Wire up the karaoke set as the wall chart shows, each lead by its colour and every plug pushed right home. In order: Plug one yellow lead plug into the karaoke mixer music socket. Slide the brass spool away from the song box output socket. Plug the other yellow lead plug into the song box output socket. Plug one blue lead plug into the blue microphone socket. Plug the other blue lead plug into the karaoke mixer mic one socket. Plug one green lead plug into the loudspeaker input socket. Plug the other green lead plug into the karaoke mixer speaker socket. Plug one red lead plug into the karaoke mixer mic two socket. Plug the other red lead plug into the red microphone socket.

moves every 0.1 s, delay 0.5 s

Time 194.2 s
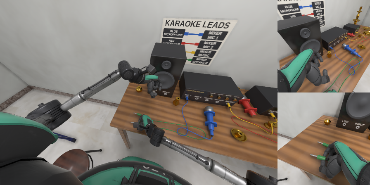C548 R500648315450586512522499598004t517532606i518558608m506543574r490540566l479539559e590595239 L528592330543585469443499418017t517475606i517431608m506456574r490460566l479461559e419578292 E514545

R502470501499508500500 L483518519t500498499i500502499r500500499
R505465503499511500500m500500497r500501497l500501498e499500503 L478523525t500500501i500500501r500500501
R511471506498515501500e498501502 L474527529
R516482509498518502500m500500497r500501498l500501498e496503499 L472529531
R519491511498519503500 L472529532500500499500
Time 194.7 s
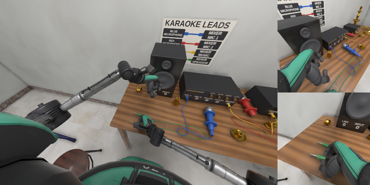C548 R500647315450586512522500597002t518533606i519557608m507543569r490540561l479540555e590595239 L527593330543585469443499418016t517475606i517432608m506456574r490460566l479461559e419578292 E514545

R520495512499519503500m500501498r499501499l500501498 L472529532
R521498511498519502500 L472530532
R522499512498519502500 L472530531501500500500
R521500512499519502500m500501500r500501499 L473530531
R521500512499519502500e492503501 L474530530
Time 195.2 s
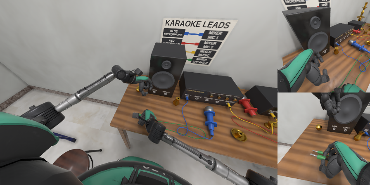C548 R505633317452585520543503590002t518534606i519557608m507543565r490541558l479541553e590595239 L516605343542585469443499418014t517474607i517433608m507456574r490460566l479461559e414578289 E514545

R521500511499519502500e492503503 L477528526500500500500
R521500512499519502500e491503504 L481526521
R520500511498519502500 L489521512501500500500
R520499512498519503500 L496516504
R521499512498519503500 L499509500
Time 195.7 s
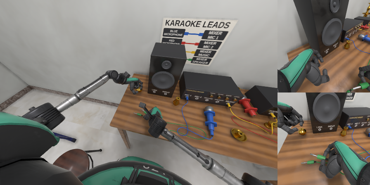C548 R516632324456584533570508571003t518534606i519557608m507545563r490542556l478542551e586598237 L502620360543585469442500418014t517474607i517433608m507456574r490460566l479461559e415579289 E514545

R521500512499519502500 L501503499500500500500
R521499512499519502500 L501500500
R520499512499519502500
R520499513498519502500e489498512
R520500513498519502500
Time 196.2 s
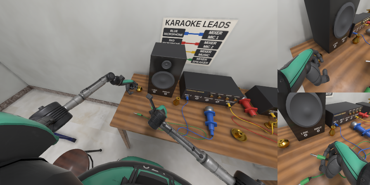C548 R528632331466583545590515541003t518534606i519557608m507545563r490543556l478542551e579599239 L494633368543585469442500419014t517474607i517433608m507456574r490460566l479461559e421581290 E514545

R521500514499519502500
R520501513499518502500
R517504513499517502500
R514507512499515502500
R509511510499511502500
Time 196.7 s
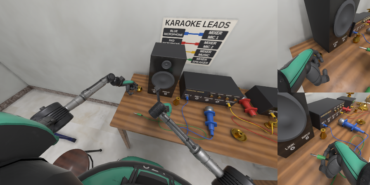C548 R538632337478583551598519511003t518534606i519557608m507545563r490543556l478542551e574600242 L494634368543585469442500419014t517474607i517433608m507456574r490460566l479461559e421581290 E514545

R505511508500507501500
R502508504
R501503501
hold
hold
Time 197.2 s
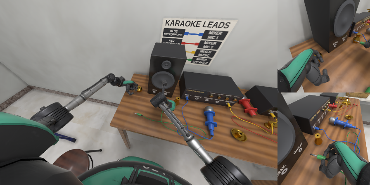C548 R547634344491583554595523481003t518534606i519557608m507545563r490543556l478542551e567598249 L494634368543585469442500418014t517474607i517433608m507456574r490460566l479461559e421581290 E514545

R500504506
R501508513501501500500
R502510519
R503509521
R503506518501500500500e497491514
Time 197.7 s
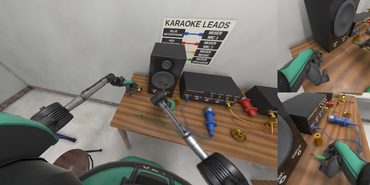C548 R549637346494583555594524475003t518534606i519557608m507545563r490543556l478542551e565598251 L494634368543585469442500418014t517474607i517433608m507456574r490460566l479461559e421581290 E514545

R503502513e500493511
hold
R500499502
hold
hold
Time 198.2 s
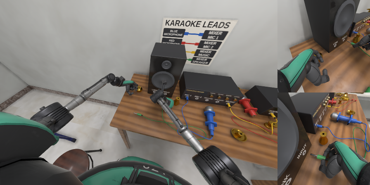C548 R550642355494583556594524474003t518534606i519557608m507545563r490543556l478542551e562594257 L494634368543585469442500418014t517474607i517433608m507456574r490460566l479461559e421581290 E514545

hold
R500500501
R500499503499500500500
R500498505499501500500
R501498506499501500500
R502500506
R502499506
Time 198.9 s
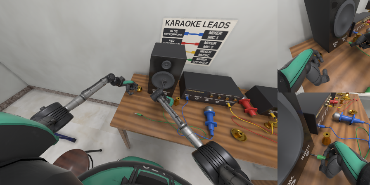C548 R550642357494583556594524474003t518534606i519557608m507545563r490543556l478542551e562593259 L494634368543585469442500418014t517474607i517433608m507456574r490460566l479461559e421581290 E514545

R501499505e503495506
hold
hold
hold
L502490497500499500500
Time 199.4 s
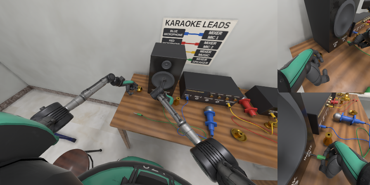C548 R551641359495583555593524473003t518534606i519557608m507545563r490543556l478542551e561591261 L494634368543585469442500418014t517474607i517433608m507456574r490460566l479461559e421581290 E514545

L504480495500498501500
L507467492501496501500
L509459490501495501500
L511452488501495501500
L511450488500495502500
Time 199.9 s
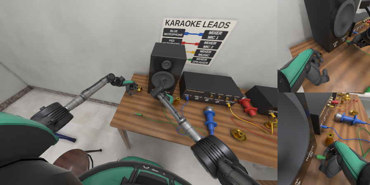C548 R551641361495583555593524473003t518534606i519557608m507545563r490543556l478542551e561590263 L494634368543585469442500418014t517474607i517433608m507456574r490460566l479461559e421581290 E514545

L512449487500494502500
L512448487501494502500
L512448487501494501500
L512448487500494501500e498485511
L512448487500495502500
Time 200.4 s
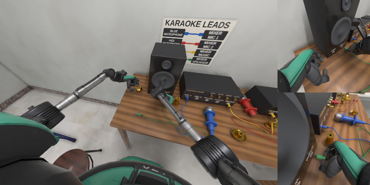C548 R551641361495583555593524473003t518534606i519557608m507545563r490543556l478542551e561590263 L498614364544586474448500414014t517474607i517433608m507456574r490460566l479461559e412576289 E514545

L512448488500495502500
L513448488501494501500
L514449489501494501500
L518450493501494502500
L525453500500493502500
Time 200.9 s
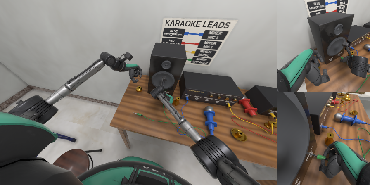C548 R551641361495583555593524473003t518534606i519557608m507545563r490543556l478542551e561590263 L504590358544587479457500410014t517474607i517433608m507456574r490460566l479461559e410570292 E514545

L532464512500492503500
L538476522500492503500
L540489531501493502500
L539499535501493502500
R500500500 L537506537501493502500
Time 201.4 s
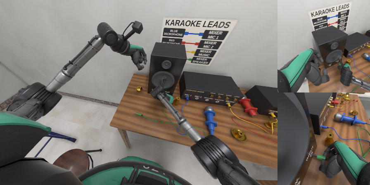C548 R551641361495583555593524473003t518534606i519557608m507545563r490543556l478542551e562590263 L512562353543589486468500405014t517474607i517433608m507456574r490460566l479461559e420561304 E514545

L536509537501493501500
L535512536502494501500
L531515532502495501500
L521519522502496501500
L509522511501497500500
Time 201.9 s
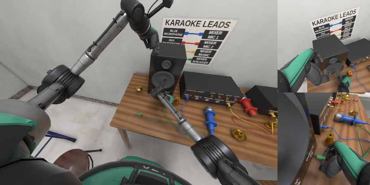C548 R551641360495583555593524473003t518534606i519557608m507545563r490543556l478542551e561590263 L531554367540591491481499402014t517474607i517433608m507456574r490460566l479461559e443552314 E514545

R500499500 L501521504e498507498
R500499501501500500500 L499517501
R501499504 L500514500
R502500506e502496506 L500516500i500499500
R502500509e503493509 L500518501
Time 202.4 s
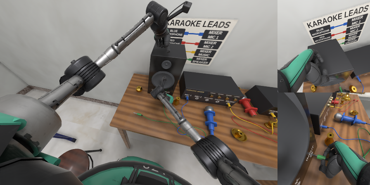C548 R551641360495583555593524473003t518534606i519557608m507545563r490543556l478542551e561590263 L545560381539592495489499401014t517474607i517433608m507456574r490460566l479461559e458548314 E514545

R503501510e503493509 L500518501
L500518502t498502502i499500501
Li499500501
R501500504 Lt499499502i500502501m500500499r500500499l500500499
R501500504 L500518502t499496501i500504500m500500497r500500497l500500497
